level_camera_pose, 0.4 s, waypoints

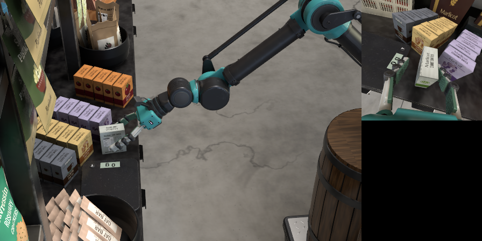R -221 1217 1441, -82 55 -17, -20 -1 98, 70. Camera 1274, -1 62 78, 100 1 0
R445804610418555483480499598070

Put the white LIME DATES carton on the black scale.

R445804613421559484480500598065
